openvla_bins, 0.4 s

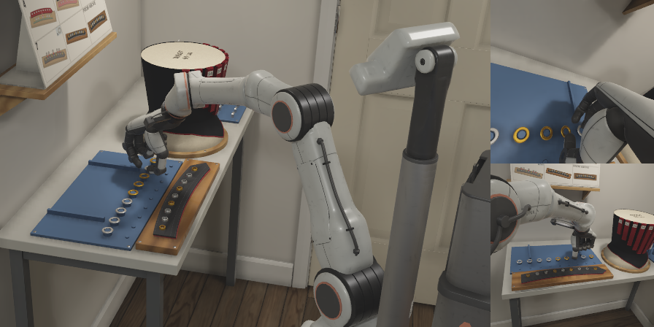R -257 18 2007, -6 89 45, -73 -34 59, 12, tips 24 42 154, 25 90 157, 9 62 105, -14 57 94, -30 55 85. Base. Camera 955, 6 -89 -45

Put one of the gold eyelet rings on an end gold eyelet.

126 140 133 128 128 128 22 128 128 128 128 128 128 128 128 128 128 128 128 128 128 128 128 128 128
